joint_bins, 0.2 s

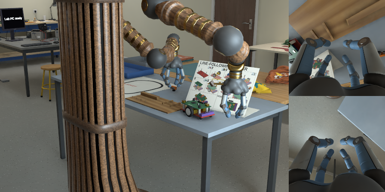R joints 99 77 -120 129 61 -76 46, 390 -469 900, 0 0 -100, 99 -17 0, 38, tips 0 -29 179, 29 0 179, 0 29 179, -29 0 179. L joints -70 51 93 111 -52 -101 -111, 581 155 905, -1 0 -100, -30 95 0, 62, tips 0 41 179, 41 0 179, 0 -41 179, -41 0 179. Torso joints 443. Base. Camera -1030 -1512 1467, 61 74 -27, 77 -64 -1

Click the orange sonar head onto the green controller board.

128 128 128 128 128 128 128 49 128 128 128 128 128 128 128 128 128 128 128 128 152 126 118 117 130 127 108 81 128 128 128 128 128 128 128 128 128 128 128 128 127 128 128 128
